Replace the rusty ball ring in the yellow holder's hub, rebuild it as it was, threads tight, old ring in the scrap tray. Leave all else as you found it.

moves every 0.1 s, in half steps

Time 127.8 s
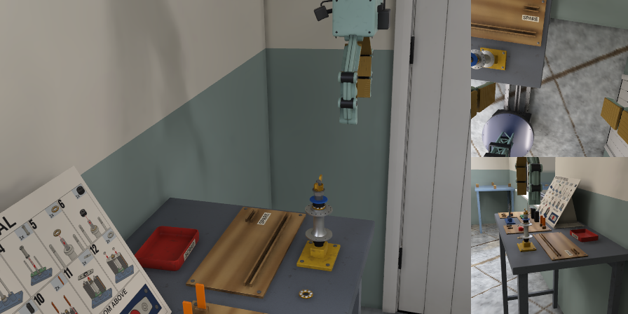C522 R557595536500600500535500594176e625438472

R500500500500500500460
R496500492500506500460
R489502480500516500460
R479506461500526500500
R466508441500532500460
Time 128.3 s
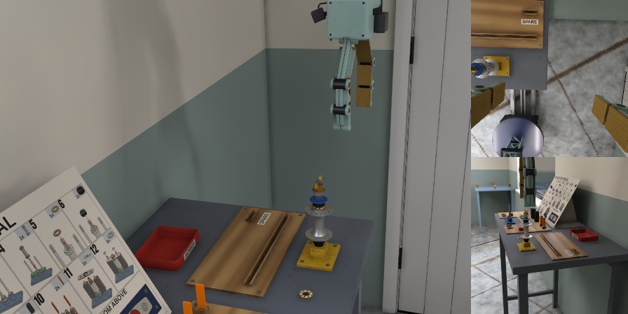C522 R554596530500600500548500588145e624438470

R457510426500534500460
R453510422500534500460
R455510422500534500460
R455510422498534500460
R455510422498534502460
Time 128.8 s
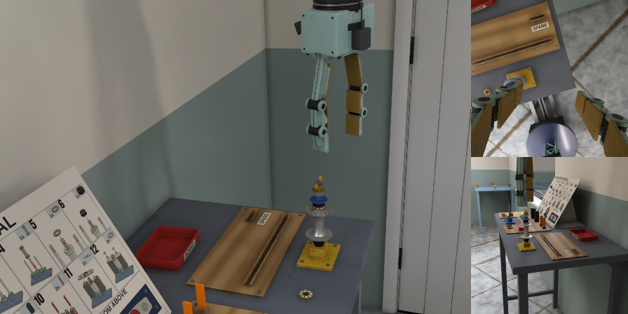C522 R543598512501600501571499571097e617437460

R455512424498534502460
R457510426498534502473
R461510431498534502500
R470508447496532502500
R479506463496526502500
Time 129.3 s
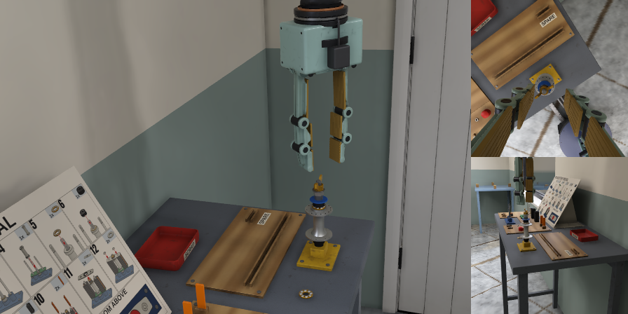C522 R532601493500600501590499543056e611438451

R489502482496518502500
R496500492
hold
hold
R500502500500502500500
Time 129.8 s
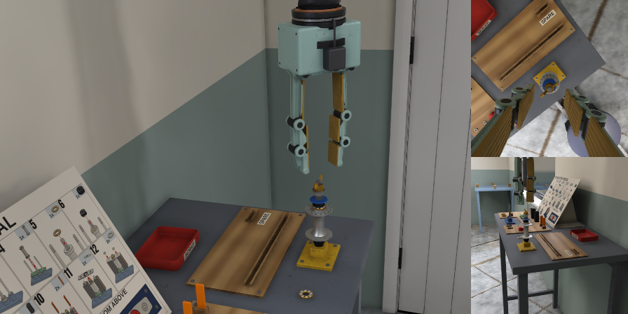C522 R531601491500600500593500538056e610438450

R500510500500512500500
R500520500500522500500
R500528502500532500500
R498532500500536500500
R498534500500534500500
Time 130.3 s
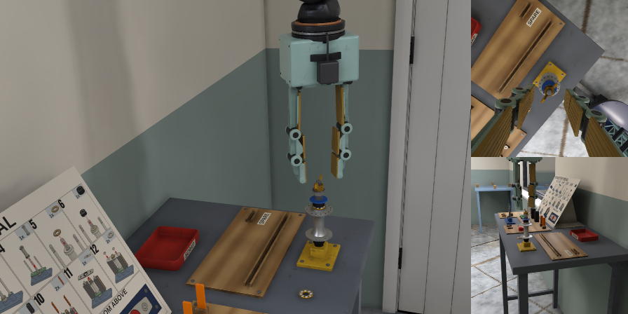C522 R531607491500600500599500514056e607441452

R500534500500528500500
R500524500500516500500
R500514500
hold
hold
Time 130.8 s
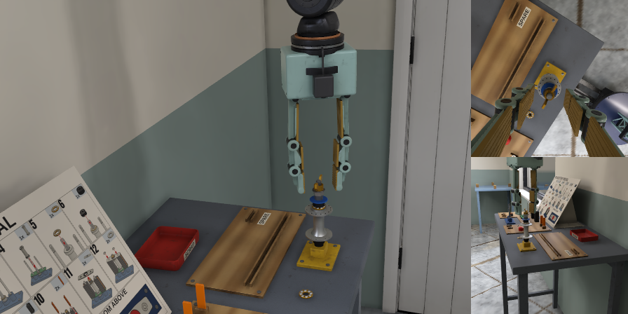C522 R531612491500600500600500504056e604443453

hold
R500500500500500500460
R500500500500500500460
R500500500500500500460
R500500500500500500460
R500500500500500500468
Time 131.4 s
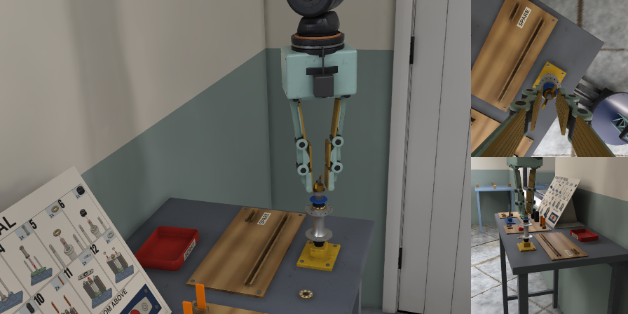C522 R531612491500600500600500504026e604443453

hold
hold
hold
hold
hold
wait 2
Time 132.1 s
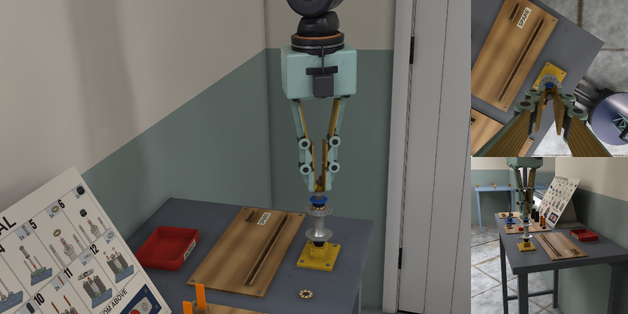C522 R531612491500600500600500504016e604443453

R502500500500466500500
R502500500500432500500
R502500500500414500500
R500500500500414500500
R500500500500416500500
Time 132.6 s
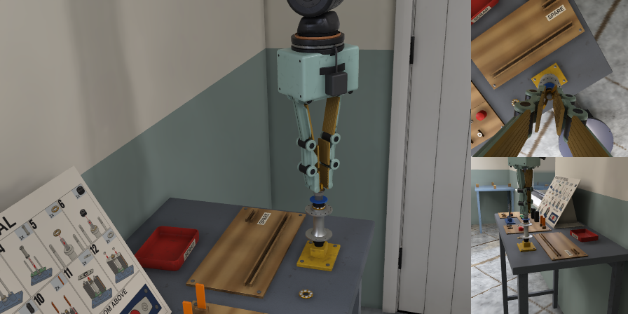C522 R531612491500600500583500556016e604443453

R500500500500436500500
R500500500500470500500
hold
hold
R500500500500500500520
hold
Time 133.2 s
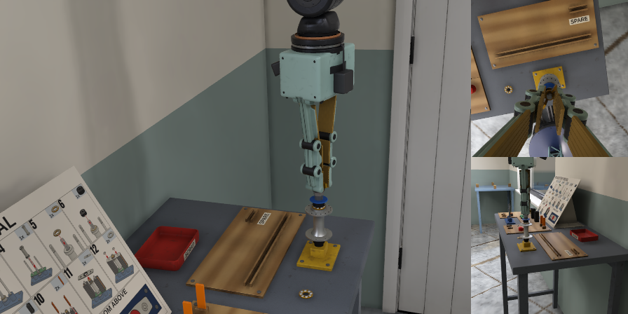C522 R531612491500600500564500577016e604443453

hold
hold
hold
hold
R494500504
R475498523
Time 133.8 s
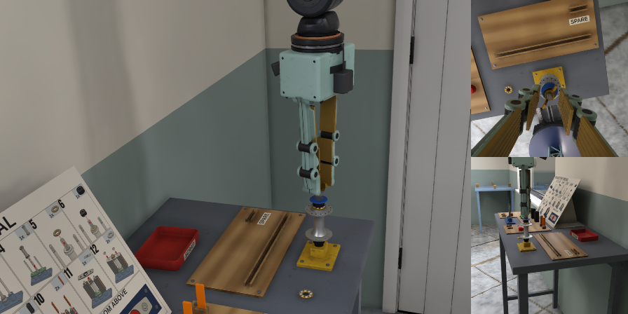C522 R531612491500600500564500577036e604443453

R455496538
R459498536
R475500521
R490500508
hold
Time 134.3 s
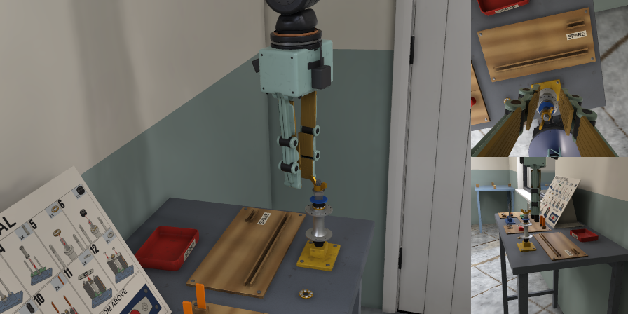C522 R523611498501600500564500577036e600448457

R500498500502500502464
hold
R500500500
hold
hold
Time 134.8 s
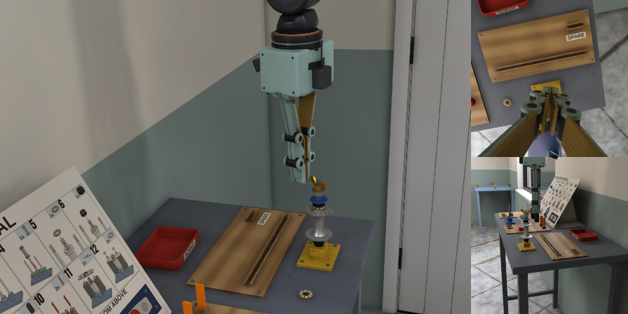C522 R523611498500600500564500577000e600448456

hold
hold
R499500482
R498500456
R508500442
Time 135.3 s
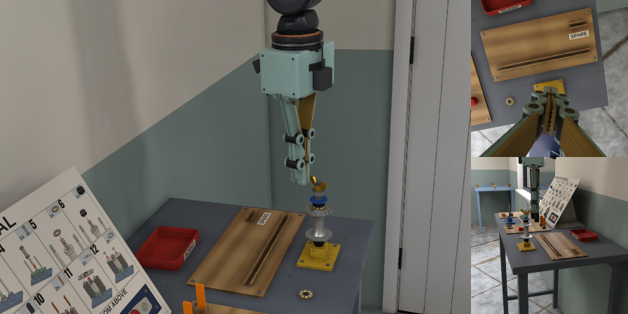C522 R523611494500600500564500577000e600447454

R526500445
R540500456498500500500
R549498464
R550500486498496500500
R548498512498490498500
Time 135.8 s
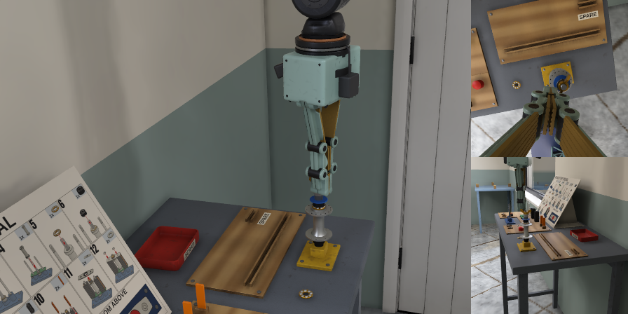C522 R533611484499600501563500578000e606440448

R541502537498486498500
R532502549498486498500
R508500554498486498500
R476500551500486498500
R451500540502486498500
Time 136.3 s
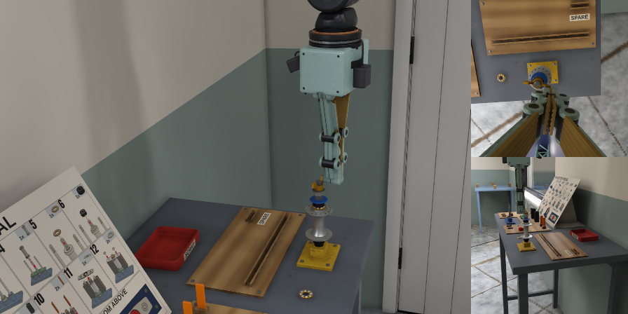C522 R537611495499600499552501585000e609441455

R441500530502486498500
R442500506502486500500
R453502476502484502500
R466502453504484502500
R480500445502486502500
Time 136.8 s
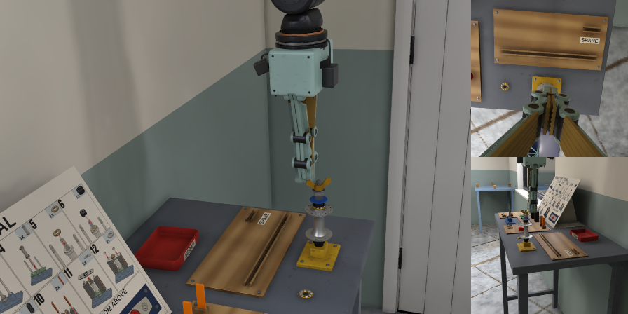C522 R525611496501600499541500591000e601446455

R504500446500486502500
R532498457500486502500
R555498470498486502500
R565498484498486502500
R558500508498486500500
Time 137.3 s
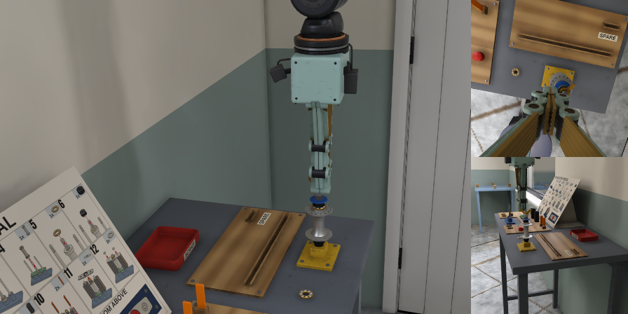C522 R533611484499600501528499596000e607440449

R541500533498486498500
R520502551498486496500
R508500560498484496500
R486500551500484498500
R459502536500486498500
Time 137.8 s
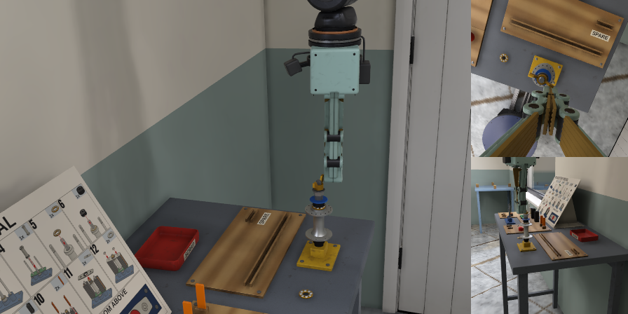C522 R539611495499600499515501599000e609441455

R440500514502486498500
R432500502502486500500
R445500480502486502500
R466500459502486502500
R490502446502484502500
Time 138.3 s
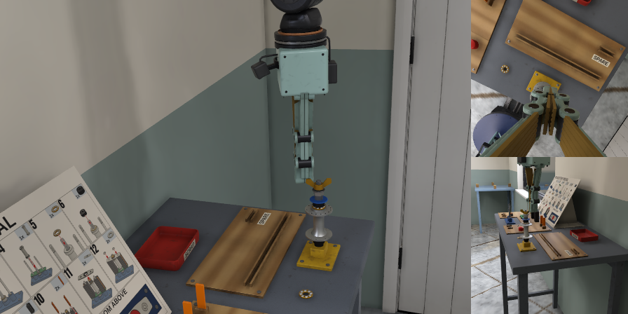C522 R525611494501600499500501600000e601446454

R504500440502486502500
R526500453500486502500
R549498474498486502500
R564500500498486500500
R566498512498486500500
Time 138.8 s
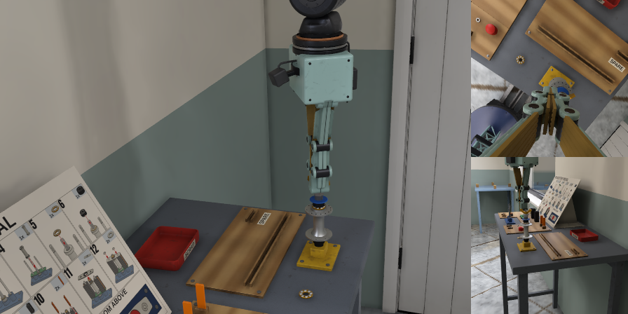C522 R532611485499600501487499599000e606440449

R549498528498486498500
R524500547498486498500
R496502558498484496500
R482502557500484496500
R463500541502486498500
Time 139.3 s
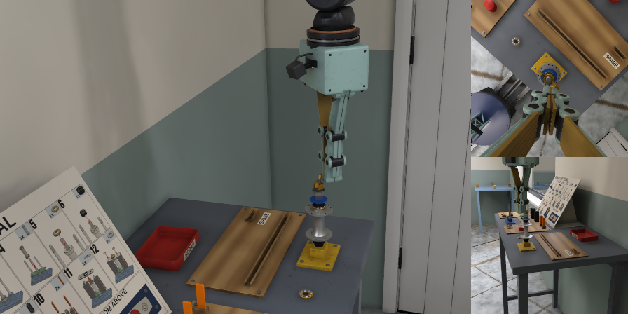C522 R538610494500600499474501597000e609441456

R446500514502486500500
R440500488502486500500
R439502474502486502500
R458500459502486502500
R488498448502486502500
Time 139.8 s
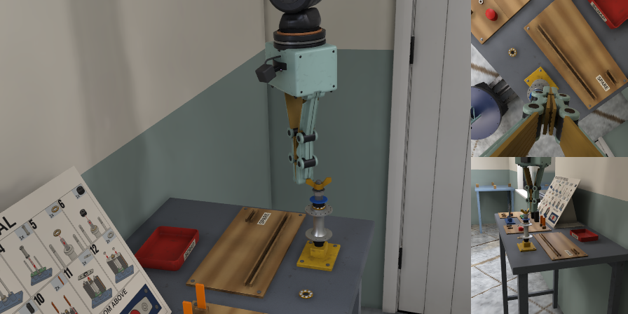C522 R524610494501600500460501592000e601446454

R516502445500486502500
R530500449500486504500
R543498470500486502500
R554498498498486500500
R545500514498488500500
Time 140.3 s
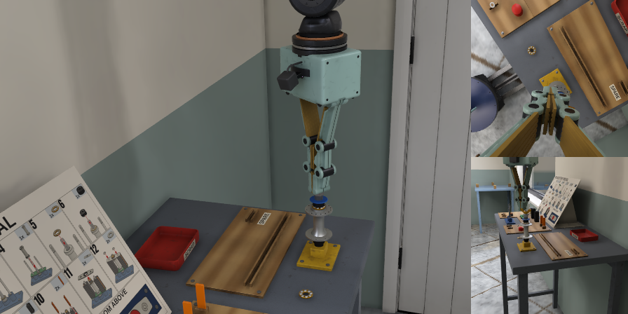C522 R532610484499600501448499586000e606440448

R526500509
R506500502498500498500
hold
hold
R510500512500496498500
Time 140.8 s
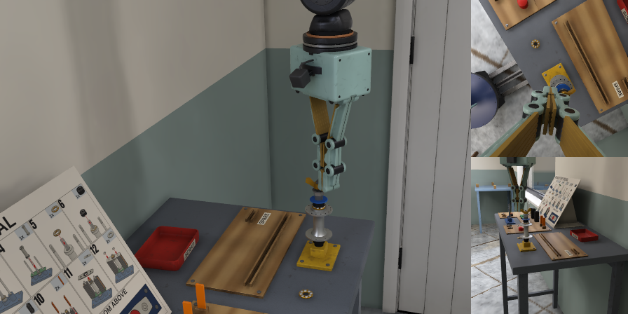C522 R535611486500600500446500584000e608440450

R529500529500490500500
R526500545500486500500
R502498552500486500500
R474502549500486498500
R460502544502486498500
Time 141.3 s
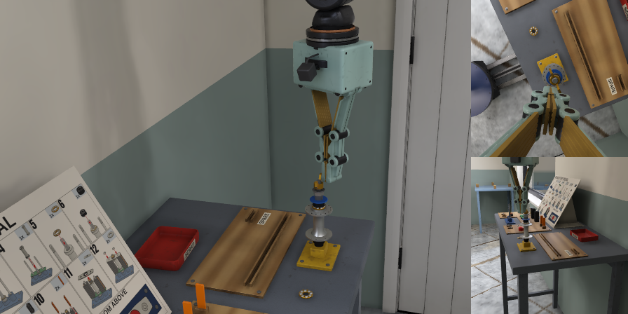C522 R537610496500600499437501578000e608441456

R451502520502484500500
R446500490502484502500
R451498464502486502500
R456498450504486502500
R470486459502490502500
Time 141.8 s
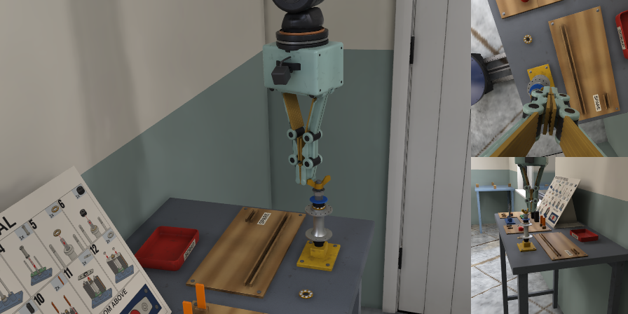C522 R525610493501600500427501568000e601446454

R487466480
R518464499
R554478506498500502540
R556494506
hold
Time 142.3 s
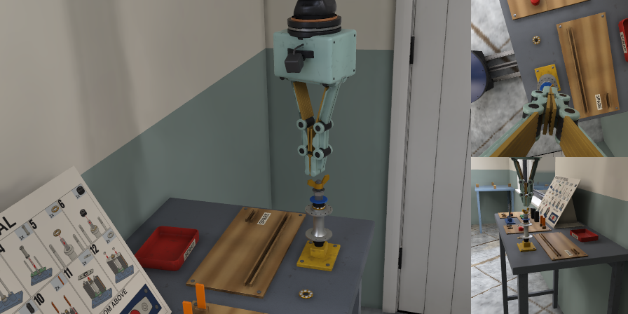C522 R531604491499600500426499567000e608440451

R504500500500500498500
R498502500
hold
hold
hold
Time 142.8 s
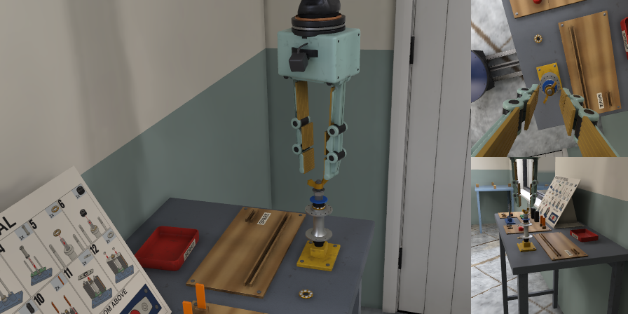C522 R531604491500600500426500567040e608440451

R500518500
R500532500
R500536500
R500522500
R500510500
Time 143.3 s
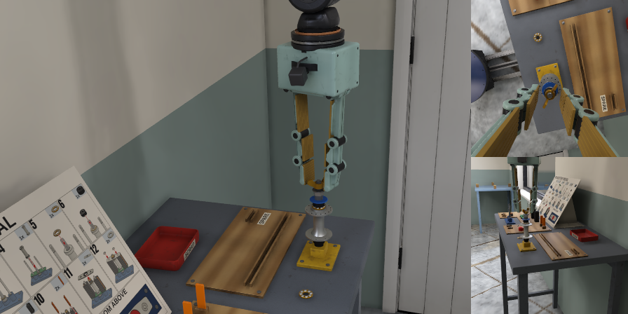C522 R531610491500600500426500567040e605442453

hold
hold
R500500500500500500469
R500500500
hold
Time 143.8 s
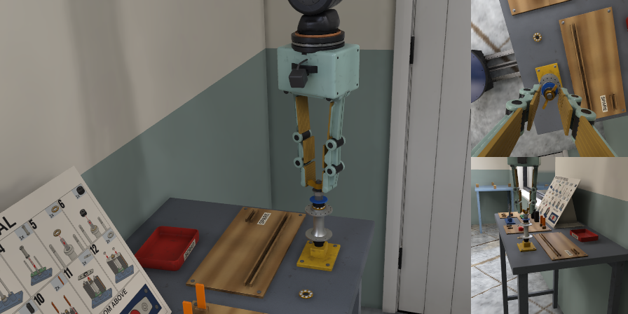C522 R531611491500600500426500567034e605443453

hold
hold
hold
hold
hold
R500498500500466500500
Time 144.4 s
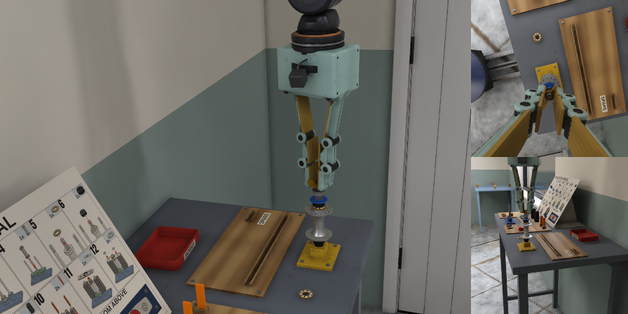C522 R531611491500600500424500565016e605443453

R500498500500432500500
R500498500500418500500
R500498500500418500500
R500496500500418500500
R500496500500418500500
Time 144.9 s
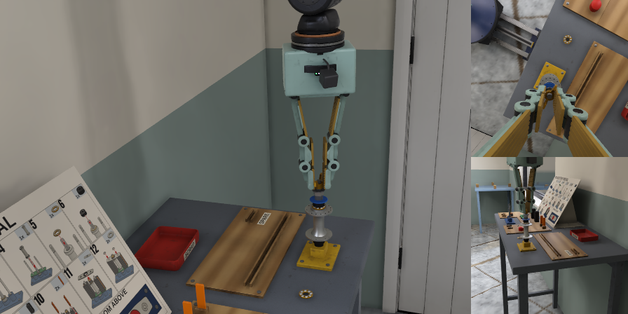C522 R531611491500600500400500496016e605443453

R500496500500418500500
R500496500500428500500
R500500500500458500500
hold
R500500500500498500500
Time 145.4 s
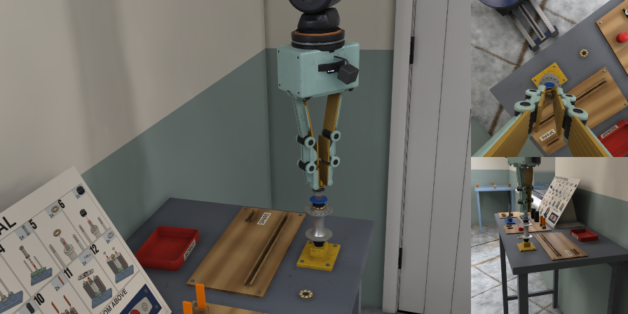C522 R531610491500600500410500456016e605442453

hold
hold
R500484500
R500468504500502500500
R493458524500512500500
R482468551500522500500
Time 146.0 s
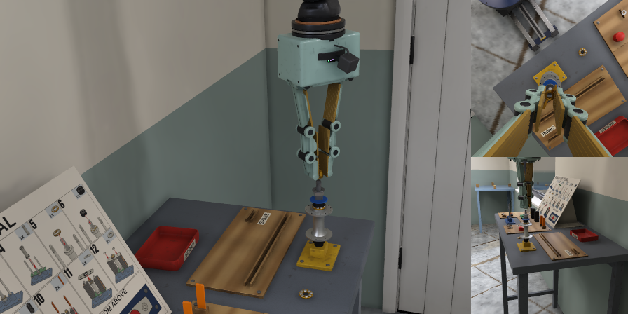C522 R531605493499600501409500459016e608440452

R473492577498532498500
R469514589498536500500
R469536591500538500500
R473552587504540502500
R473568577506540502500
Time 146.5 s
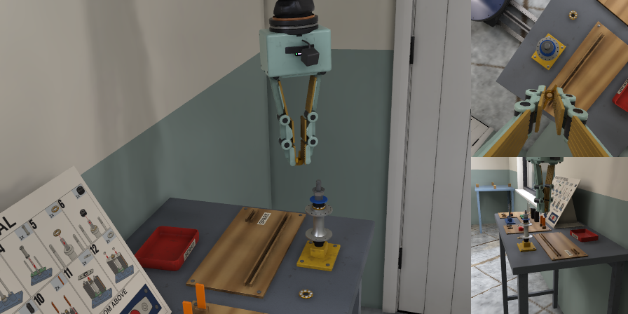C522 R523609514501600498401501490016e601452466

R478578567504540502500
R482590553504540504500
R487596540504538504500
R491596526504534502500
R495592518504528502500
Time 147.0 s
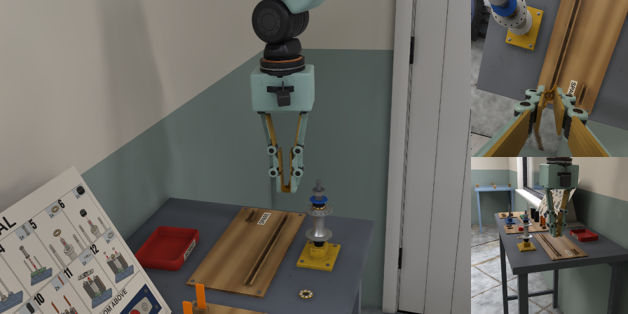C522 R519629527501600499402501521016e590468478

R496578508504516502500
R500558502
R500536500
R500522500500500502516
hold
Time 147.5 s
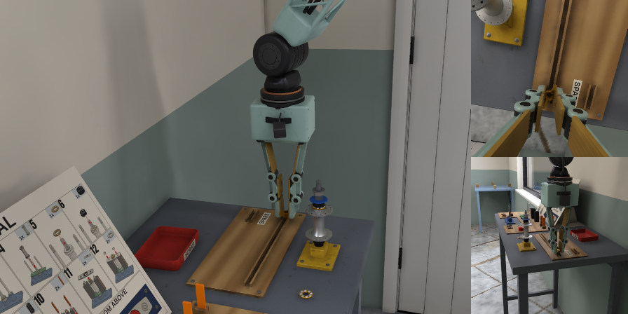C522 R519645528500600500405500531016e586476482

hold
hold
hold
hold
R500484500
R500464500500500500503
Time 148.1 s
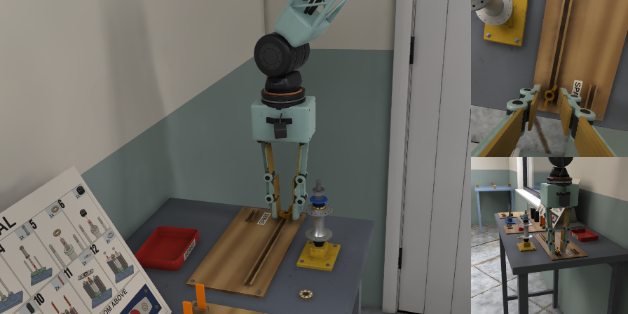C522 R519645528500600500405500531032e586475481

R502432496
R504412492
R505398482500502498500
R509396472
R514400455
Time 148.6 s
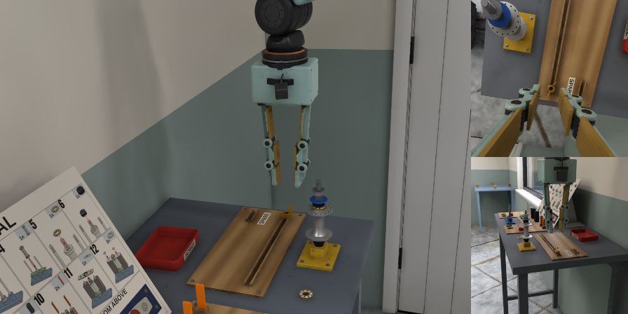C522 R519625526499600500405499532035e595461474

R520408443
R525424427498502498500
R529438415
R533458405
R532476401
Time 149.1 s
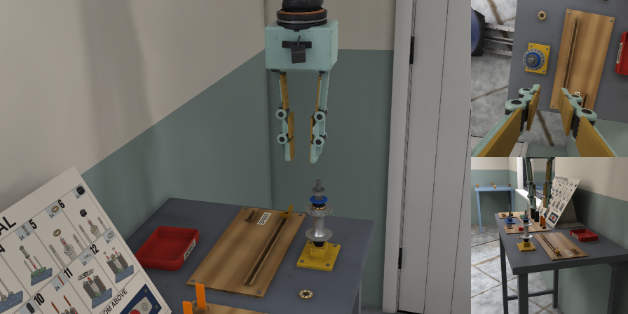C522 R527603505499600501405498533035e606444458

R529506415
R522530435
R513550466
R506556488496502498500
R500544500
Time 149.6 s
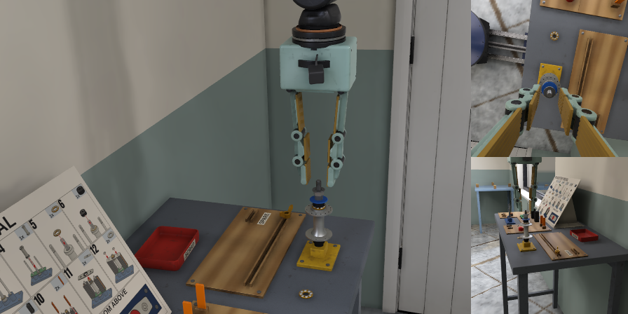C522 R531610491500600501406499533035e605442452

R500526500
hold
hold
R500500500500500500481
hold
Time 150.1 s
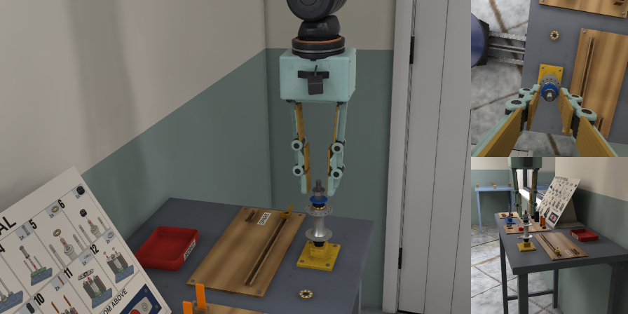C522 R531613491500600500406500534035e604444453

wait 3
R500500500500500500492
hold
hold
R500492500
R500482500
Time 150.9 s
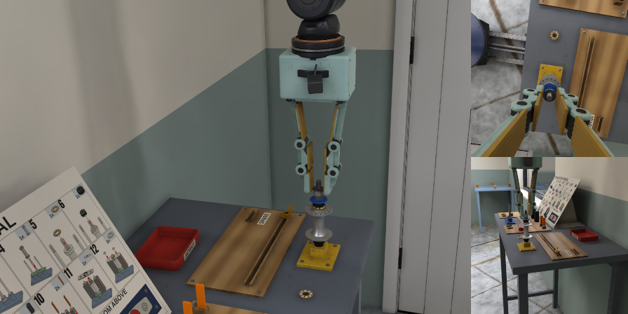C522 R531613491500600500406500534023e604444453

R500466500
R498458504
R485458525
R468470551
R455504570
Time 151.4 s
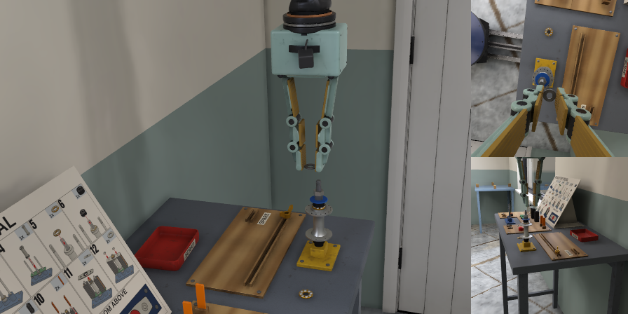C522 R527603498500600500406500533023e607442454

R449536578
R451566574502502502500
R460584564
R470596549
R477604539
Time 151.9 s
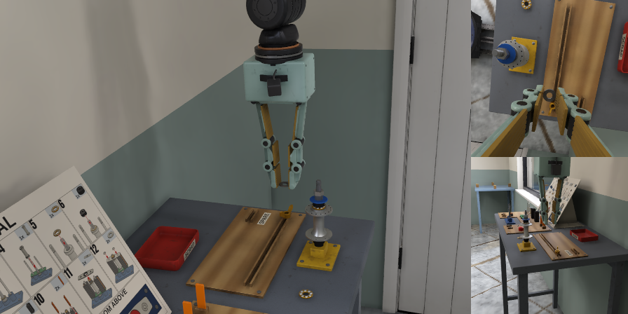C522 R517620513502600498406502534023e593459468

R483606525504502504500
R491604514
R496586508
R498566504
R500542500
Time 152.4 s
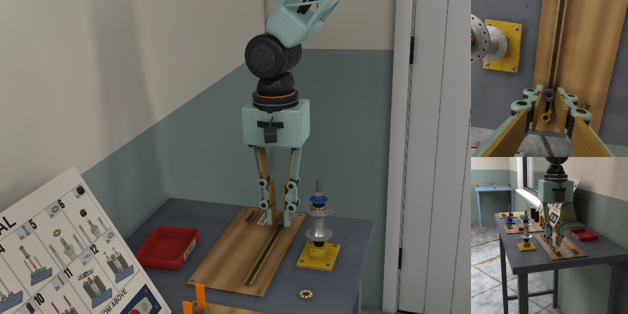C522 R514644517500600500406500535023e583473475

R500526498500500500512
R500510500500500500500
R500502500
hold
hold
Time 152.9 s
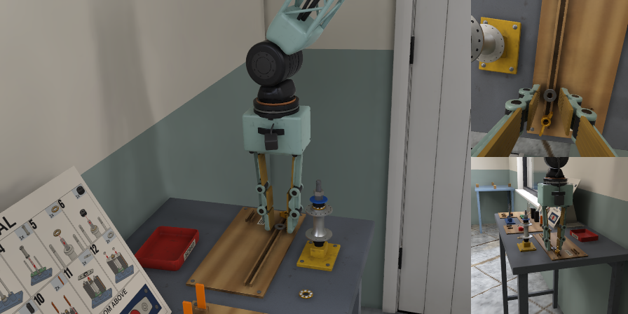C522 R514647517500600500406500535035e582475475

hold
R500484500
R500462500500502500493
R502430498500512500500
R504408494500522500500
R509394486500530500500
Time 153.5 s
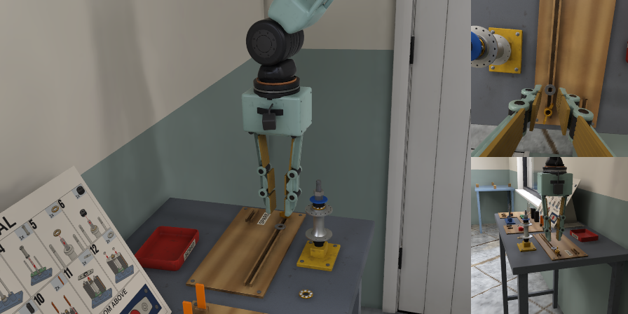C522 R515634517500600500410499543028e588467472

R515390475500536498500
R523396465498538498500
R530404453498540498500
R542418438498540498500
R545434428498538498500
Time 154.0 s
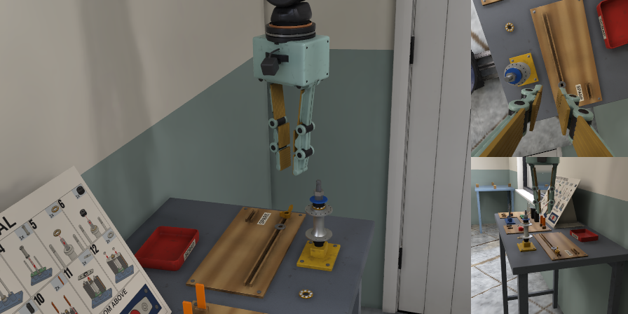C522 R520609508499600501427498568028e602448460

R549462424498538496500
R545488430498538496500
R532512451496534496500
R517520473496528496500
R506518492496516498500
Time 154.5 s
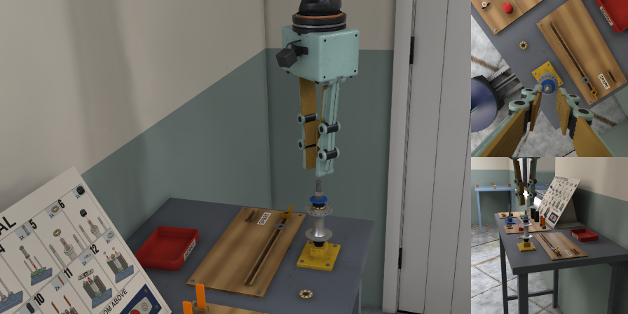C522 R531604492499600501455499589028e609439451

R502508498498506498500
R502500500
hold
hold
hold
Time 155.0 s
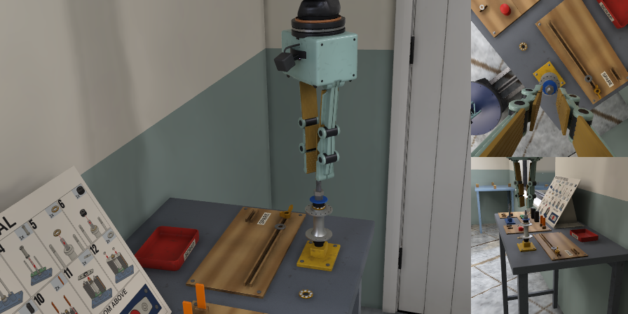C522 R531605491500600500458500591028e608440451

R500500500500534500500
R500500500500568500500
R500500500500584500500
R500500500500584500500
R500500500500584500500
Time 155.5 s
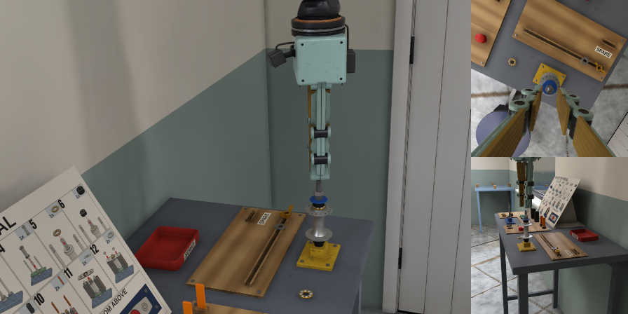C522 R531605491500600500511500599028e608440451

R500500500500584500500
R500500500500584500500
R500500500500584500500
R500500500500584500500
R500500500500584500500
